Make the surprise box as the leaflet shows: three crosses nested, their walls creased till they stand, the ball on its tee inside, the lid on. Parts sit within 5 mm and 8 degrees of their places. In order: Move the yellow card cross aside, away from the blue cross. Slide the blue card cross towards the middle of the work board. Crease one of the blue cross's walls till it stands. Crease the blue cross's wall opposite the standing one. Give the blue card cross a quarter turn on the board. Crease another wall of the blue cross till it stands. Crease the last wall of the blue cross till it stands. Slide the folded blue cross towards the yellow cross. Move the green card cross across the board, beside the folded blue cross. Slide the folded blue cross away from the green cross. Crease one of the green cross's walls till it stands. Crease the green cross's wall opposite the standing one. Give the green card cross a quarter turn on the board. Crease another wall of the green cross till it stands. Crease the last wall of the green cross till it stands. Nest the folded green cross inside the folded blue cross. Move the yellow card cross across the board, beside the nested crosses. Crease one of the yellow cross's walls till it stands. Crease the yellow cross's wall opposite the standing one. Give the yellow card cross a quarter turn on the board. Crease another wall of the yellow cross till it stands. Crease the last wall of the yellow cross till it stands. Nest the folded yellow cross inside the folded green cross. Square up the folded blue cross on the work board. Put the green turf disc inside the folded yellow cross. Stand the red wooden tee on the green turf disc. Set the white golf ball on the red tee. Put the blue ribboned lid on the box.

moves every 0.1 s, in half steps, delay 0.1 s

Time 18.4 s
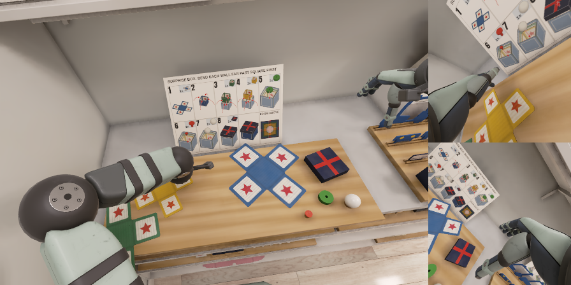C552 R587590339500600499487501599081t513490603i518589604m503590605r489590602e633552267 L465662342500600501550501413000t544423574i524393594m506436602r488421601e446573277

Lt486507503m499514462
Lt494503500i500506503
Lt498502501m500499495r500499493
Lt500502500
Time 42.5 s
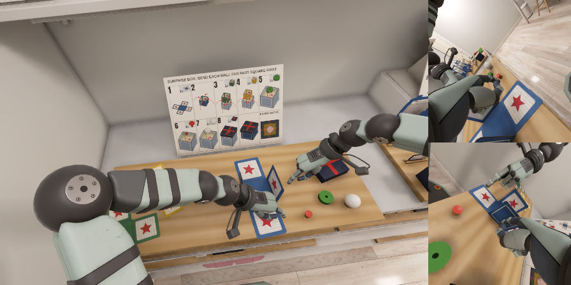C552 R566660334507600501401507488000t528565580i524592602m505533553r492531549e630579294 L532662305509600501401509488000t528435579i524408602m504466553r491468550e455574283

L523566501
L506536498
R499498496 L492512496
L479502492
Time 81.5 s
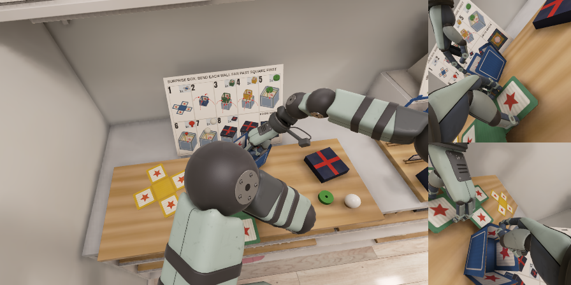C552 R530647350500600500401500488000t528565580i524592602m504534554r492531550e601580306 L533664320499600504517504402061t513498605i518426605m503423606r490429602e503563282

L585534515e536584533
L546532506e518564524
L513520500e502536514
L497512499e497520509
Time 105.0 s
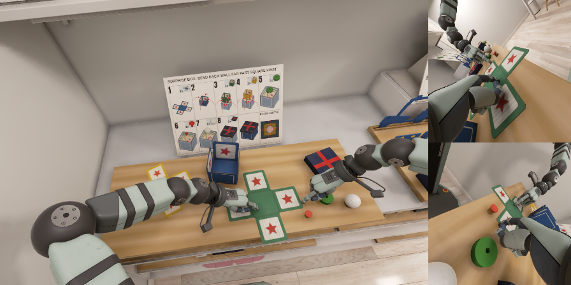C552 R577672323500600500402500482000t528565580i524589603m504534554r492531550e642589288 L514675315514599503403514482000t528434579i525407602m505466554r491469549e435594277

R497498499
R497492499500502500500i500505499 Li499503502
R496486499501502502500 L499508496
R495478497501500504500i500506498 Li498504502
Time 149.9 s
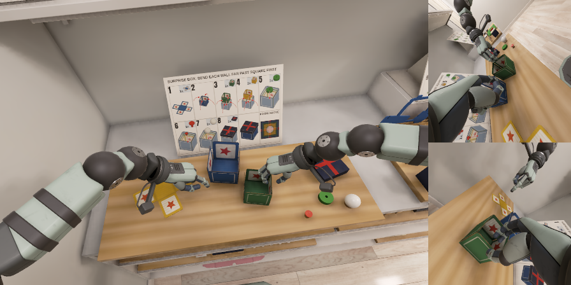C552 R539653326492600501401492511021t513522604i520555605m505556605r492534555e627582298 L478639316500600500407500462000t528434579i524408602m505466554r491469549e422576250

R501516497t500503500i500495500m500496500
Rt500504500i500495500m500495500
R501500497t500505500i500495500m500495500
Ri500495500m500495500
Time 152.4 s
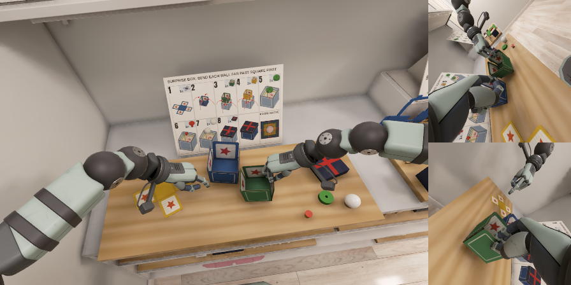C552 R539645326492600501401492511000t513534604i521542605m505542604r492535548e628579296 L478639316500600500407500462000t528434579i524408602m505466554r491469549e422577249

R487414511r500501499
R472426524500498500500
R455452542
R440482553500498500500 L499500498
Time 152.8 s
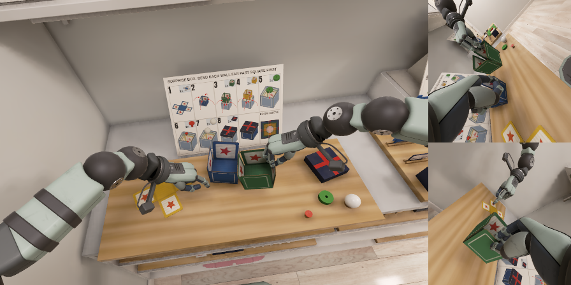C552 R535625330492600501401492511000t513534604i521542605m505542604r492536547e621569294 L478639316500600500407500462000t528434579i524408602m505466554r491469549e422577250

R433496560500496500500
R433500560
R433498560
R440498553503498501500
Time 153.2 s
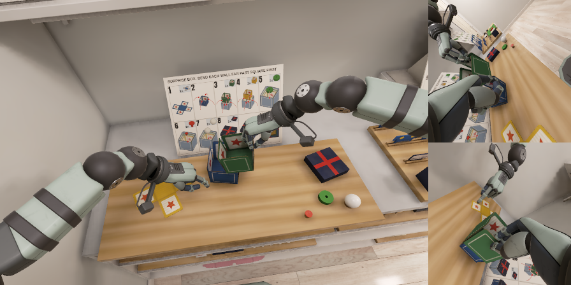C552 R520625344492600500401492509000t513534604i521542605m505542604r492536547e601570301 L477639316500600500407500462000t528434579i524408602m505466554r491469549e422577249

R464498531
R490498509
hold
hold
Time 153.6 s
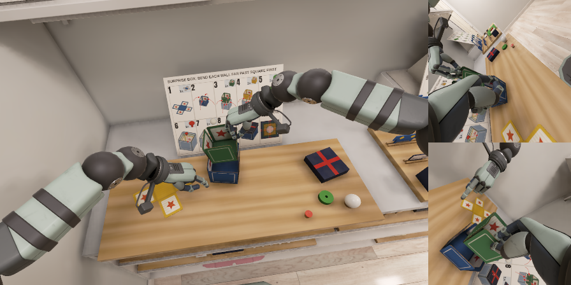C552 R513624350492600500401492508000t513534604i521542605m505542604r492536547e594571302 L477639316500600500407500462000t528434579i524408602m505466554r491469549e422577249

hold
hold
R504504494501504508500
R511508490499508517500t506532480i494482490
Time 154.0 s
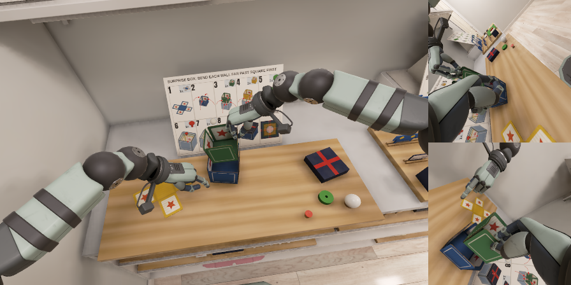C552 R513624350491600501401491508000t513534604i521542605m505542604r492536547e596572302 L477639316500600500407500462000t528434579i524408602m505466554r491469549e422577249

R515510487498510520500e554534510
R513512487499508517500
R508528491499504511500
R503546495499502504500
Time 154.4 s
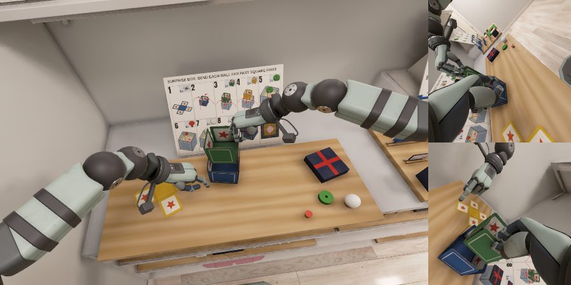C552 R515627348479598501403479515000t513534603i520542605m505542604r492536547e606578304 L478639316500600500407500462000t528434579i524408602m505466554r491469549e422576249

R499558498
R499560498
R499560498501500497500
R497558499499500492500
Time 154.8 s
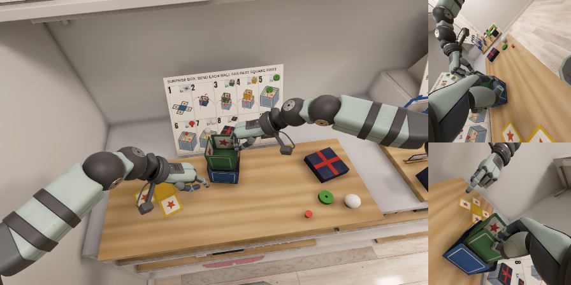C552 R514640348478598501404478515000t513535603i520542605m505542604r492536547e606584306 L477639316500600500407500462000t528434579i524408602m505466554r491469549e422577249

R487554500498500480500
R479550500496500470500
R483540499499500477500
R493530498501500489500
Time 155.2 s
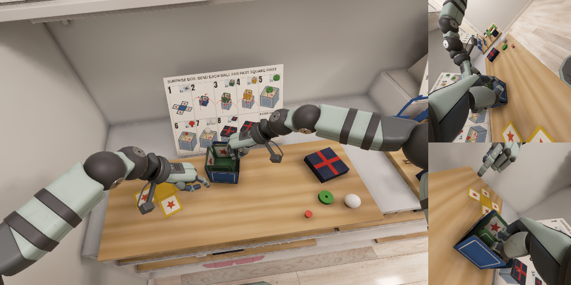C552 R512651348492600499402492515000t513535603i520542605m505542604r492536547e596584308 L478639316500600500407500462000t528434579i524408602m505466554r491469549e422576249

R503518497
hold
hold
R499498498500500500500t505531481
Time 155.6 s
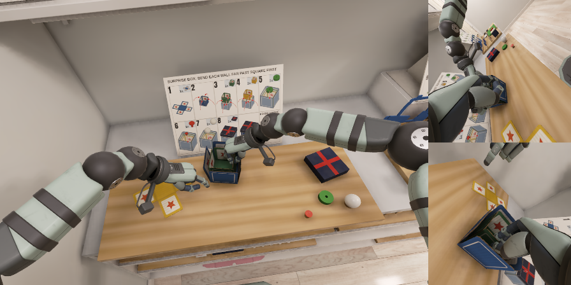C552 R511655348496600499401497515000t513535603i520542605m505542604r492536547e593585308 L478639316500600500407500462000t528434579i524408602m505466554r491469549e422576249

hold
hold
R504498499500498500500
R506498498500496500500
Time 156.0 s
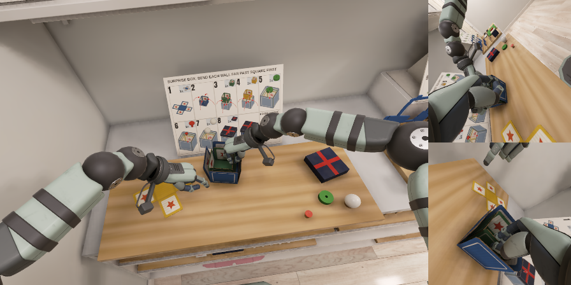C552 R511655348497600499401497515000t513534603i520542605m505542604r492536547e592585308 L477639316500600500407500462000t528434579i524408602m505466554r491469549e422576249

R503502497500496500500
R505510496501498502500
R513510496501500515500
R522504497502500525500e556534505
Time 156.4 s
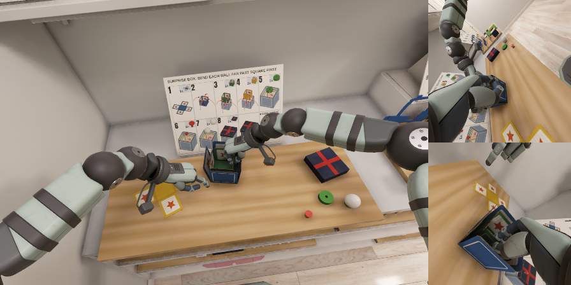C552 R511656348495600499401495513000t513535603i520542605m505542604r492536547e595587308 L477639316500600500407500462000t528434579i524408602m505466554r491469549e422576249

R518502496502500518500e541530503
hold
R502504499
hold
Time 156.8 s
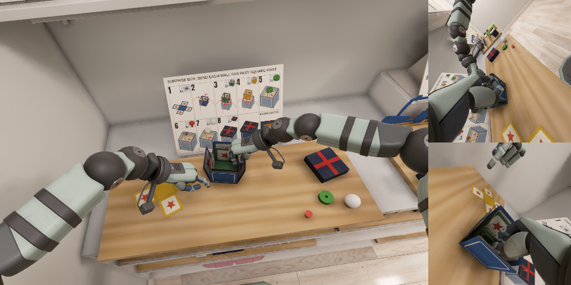C552 R514656347484599500402484513000t513535603i520542605m505542604r492536547e601590309 L478639316500600500407500462000t528434579i524408602m505466554r491469549e422576249

hold
hold
R504504499t503524487i496486493m499488493
R501506497t501509497i499495498m500496498
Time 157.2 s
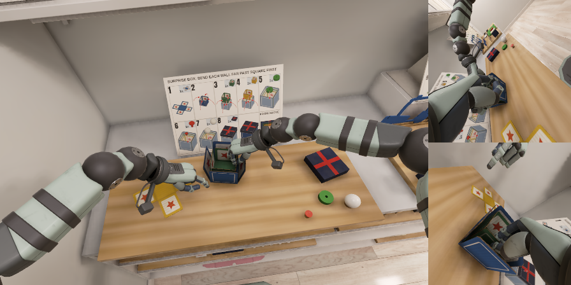C552 R513656348484599500402484513000t513535603i520542605m505542604r492536547e601590309 L477639316500600500407500462000t528434579i524408602m505466554r491469549e422576249

R499506498t500499500i500501500m500501500
R501504497
R503496497t500499500i499501500
R504482499m500501500
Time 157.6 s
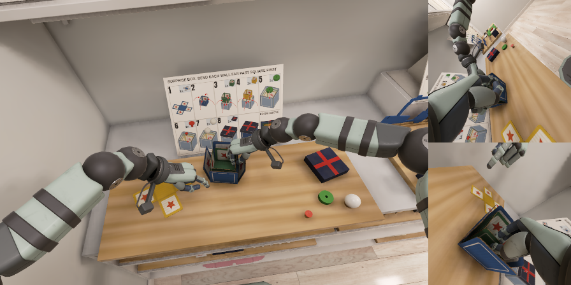C552 R513656348484599500402484513000t513533604i520544606m505544605r492536547e601590309 L477639316500600500407500462000t528434579i524408602m505466554r491469549e422576249

R502462499t500498500i500503500m500503500
R501444497t500494500i501511501m500508500r500499502
R503432495t500492500i500508499r500498505
R503430497t500495500i500505499m500505500r500498506
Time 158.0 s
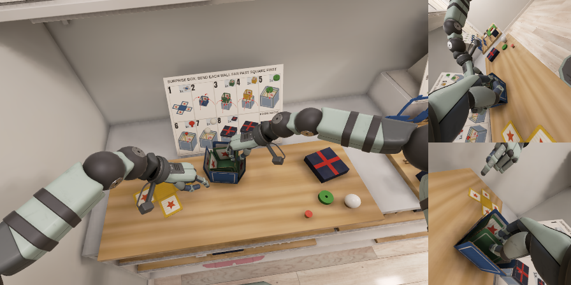C552 R513648348484599500402485513008t512529604i520550606m505549605r492535548e601584307 L477639316500600500407500462000t528434579i524408602m505466554r491469549e422576249

R501456497t500499500r500499505
R502484499r500500504
R502498499
Rr500500502
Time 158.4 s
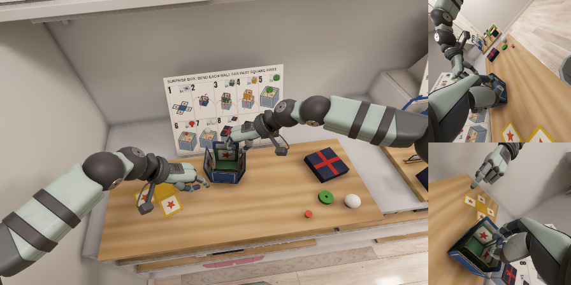C552 R513640347484599500402485513013t512526604i520552605m505552605r492534553e601581306 L477639316500600500407500462000t528434579i524408602m505466554r491469549e422576249

Ri500500501
Rt512506500i501510502m500504502r500500502
Rt531518494i503534499m501525505r500499513
Rt541533481i503553488m500551499r497521540
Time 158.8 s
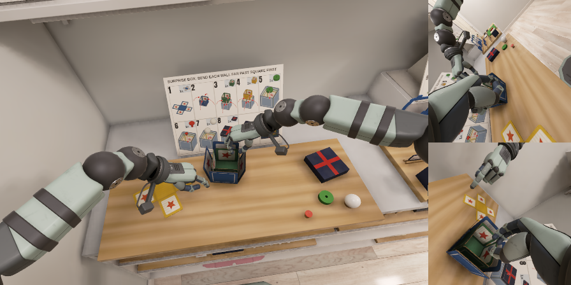C552 R513640348484599500402485513014t518529604i520557606m505554606r492534556e601581306 L477639316500600500407500462000t528434579i524408602m505466554r491469549e422576249

Rt532544468i501554478m499561487r494564540
Rt507547462i500535481m498550480r494583518
Ri499517487m498526484r496572488
Rt493517485i500507493m499509493r500529487
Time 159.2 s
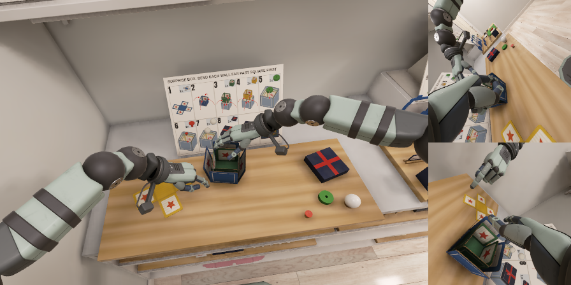C552 R513640348484599500402485513028t556576571i522614588m504619595r486600598e601581306 L477639316500600500407500462000t528434579i524408602m505466554r491469549e422576249

Rt495504498i501500500m499498502r500507494
Rt496494508i501490508m500459515r501478513
Rt490487514i502484513m500420497r504435507
Rt483483514i502481513m501418464r506417475
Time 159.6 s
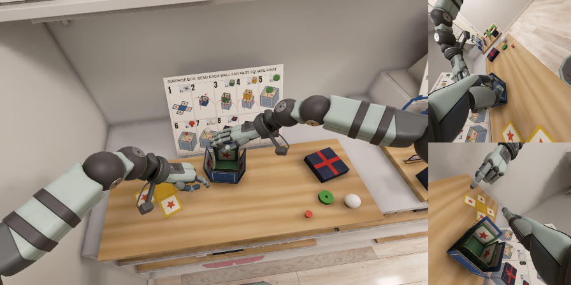C552 R513640348484599500402485513011t547583568i523612590m504602604r486606594e601581306 L477639316500600500407500462000t528434579i524408602m505466554r491469549e422576249

Rt481486508m502449451r505437453
Rt487491504r502475454
Rt493497501i499494503
Rt499497501m500500494
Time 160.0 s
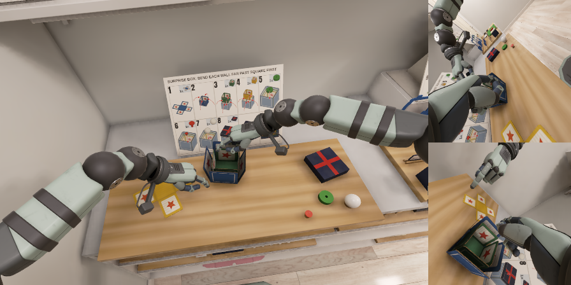C552 R513640348484599500402485513000t529568578i525597600m505534561r492531558e601581306 L477639316500600500407500462000t528434579i524408602m505466554r491469549e422576249

R501500497497502499500m500500496r500500497
R494512500485514494500
R484524503474528492500m500500498
R480532504467534490500
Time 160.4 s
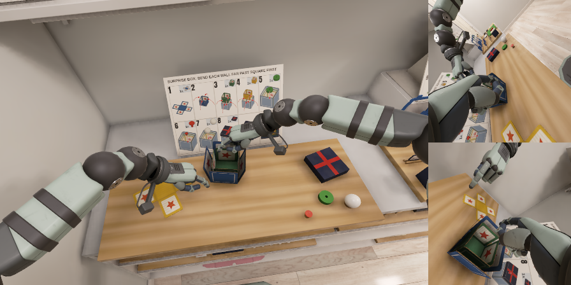C552 R512642348487599493403489521000t528566579i524593602m505533554r491531549e597582307 L478639316500600500407500462000t528434579i524408602m505466554r491469549e422576249

R483530506469534489500
R490518501481522494500
hold
hold
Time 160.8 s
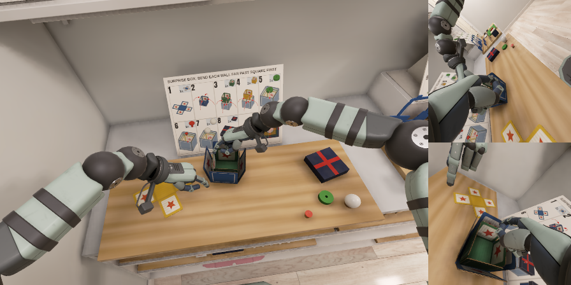C552 R508647348490597478408500540000t528565579i524593602m505533554r491531549e591584308 L477639316500600500407500462000t528434579i524408602m505466554r491469549e422576249

hold
R502498499500500500500
hold
R503514495
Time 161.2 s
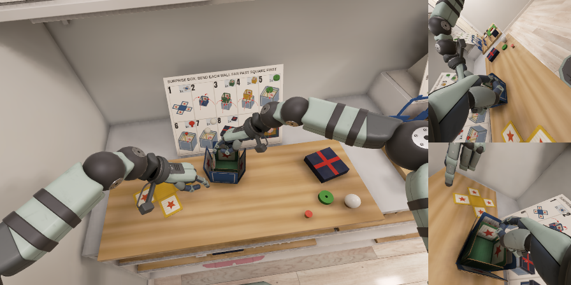C552 R509647348490597478409500541000t528565579i524593602m505533553r491531549e591584308 L478639316500600500407500462000t528434579i524408602m505466554r491469549e422576249

R504542492500498500500e501532508
R504562492
R503566497
R497552497
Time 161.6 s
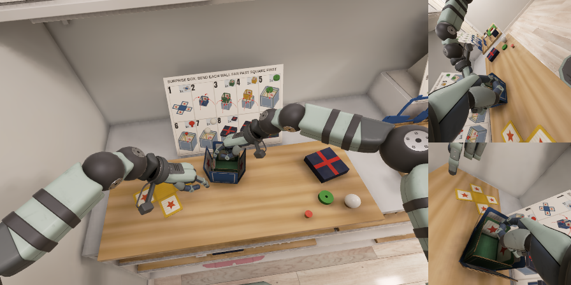C552 R509657347491597477408500540000t528565580i524593602m505533553r491531549e591591309 L477639316500600500407500462000t528434579i524408602m505466554r491469549e422576249

R491522497
R491502497
R495498497
R504498499
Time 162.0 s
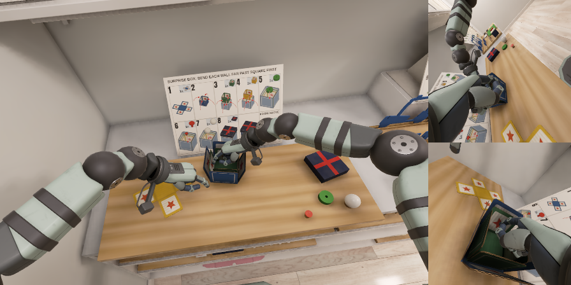C552 R507662347491597478408500540000t528565580i524593602m505533553r491531549e589593310 L477639316500600500407500462000t528434579i524408602m505466554r491469549e422576249

R510498499
R512484498
R508456498
R501436497
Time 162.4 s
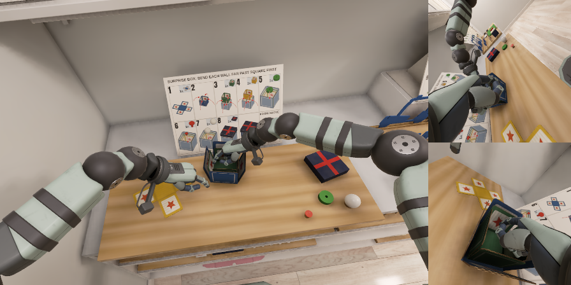C552 R508660348491597478408500540000t528565580i524593602m505533553r491531549e590591309 L477639316500600500407500462000t528434579i524408602m505466554r491469549e422576249

R501432496
R501446497
R502474499
hold
